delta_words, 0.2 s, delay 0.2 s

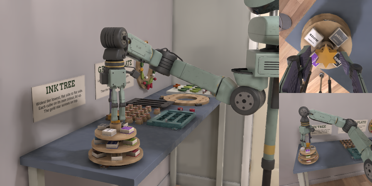R -81 288 1120, 0 100 -1, -34 1 94, 58. Camera 450, 0 19 98, 100 0 0

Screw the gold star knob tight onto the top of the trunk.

R right 0 close 40
